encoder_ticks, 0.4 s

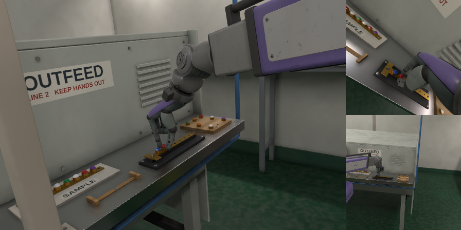R joints 21 80 79 15 -47 -27, 668 -185 37, -4 0 -100, 100 -2 -4, 0, tips 15 37 122, 15 66 123, 6 35 83, -8 31 75, -18 32 68. Torso joints 622. Base. Camera 245 286 294, 61 -74 -28, -79 -61 -9
2287,2956,79,2219,1509,1741,0,15,37,122,15,66,123,6,35,83,-8,31,75,-18,32,68,622,0,0,2048

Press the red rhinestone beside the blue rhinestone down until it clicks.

2286,2960,78,2217,1505,1743,9,15,28,122,15,69,123,6,36,86,-8,31,77,-18,32,70,622,0,0,2048
